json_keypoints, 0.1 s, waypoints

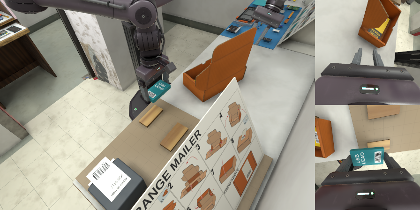R 432 -224 125, 1 0 -100, 24 -97 0, 94. L 457 254 128, 4 -61 -79, -89 -38 25, 32. Base. Camera 878 -443 627, -58 28 -77, 55 83 -11
{"right": {"points": [431.1, -223.7, 244.5, 418.4, -168.4, 124.3, 445.9, -279.6, 124.8]}, "left": {"points": [452.6, 326.4, 223.1, 433.7, 243.7, 134.2, 480.3, 263.6, 121.3]}, "base": [0.0, 0.0, 0.000]}

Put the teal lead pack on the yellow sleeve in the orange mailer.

{"right": {"points": [430.8, -116.1, 234.5, 418.6, -60.9, 114.6, 444.3, -170.7, 114.5]}, "left": {"points": [453.6, 327.5, 222.6, 435.0, 244.8, 133.7, 481.1, 264.4, 120.9]}, "base": [0.0, 0.1, 0.000]}
